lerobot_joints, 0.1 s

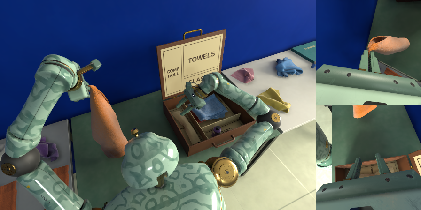R joints 136 76 -94 113 -74 90 -79, 473 -249 221, 11 67 -74, 99 0 14, 40. L joints 153 25 -66 79 152 -142 23, 515 126 492, 61 -15 -78, -79 0 -61, 4. Torso joints 156. Base. Camera -30 48 924, 62 -22 -75, -38 -92 -5
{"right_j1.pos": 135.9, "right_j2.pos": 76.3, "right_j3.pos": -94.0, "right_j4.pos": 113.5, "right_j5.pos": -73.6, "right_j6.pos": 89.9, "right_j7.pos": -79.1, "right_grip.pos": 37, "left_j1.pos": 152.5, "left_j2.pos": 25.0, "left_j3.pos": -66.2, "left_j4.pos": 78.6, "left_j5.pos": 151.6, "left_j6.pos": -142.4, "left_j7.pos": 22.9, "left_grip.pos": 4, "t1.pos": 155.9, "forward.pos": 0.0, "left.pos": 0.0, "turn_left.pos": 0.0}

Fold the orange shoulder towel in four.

{"right_j1.pos": 135.9, "right_j2.pos": 76.3, "right_j3.pos": -94.0, "right_j4.pos": 113.5, "right_j5.pos": -73.6, "right_j6.pos": 89.9, "right_j7.pos": -79.1, "right_grip.pos": 37, "left_j1.pos": 152.5, "left_j2.pos": 25.1, "left_j3.pos": -66.2, "left_j4.pos": 78.7, "left_j5.pos": 151.5, "left_j6.pos": -142.4, "left_j7.pos": 22.9, "left_grip.pos": 3, "t1.pos": 155.9, "forward.pos": 0.1, "left.pos": 0.0, "turn_left.pos": 0.0}
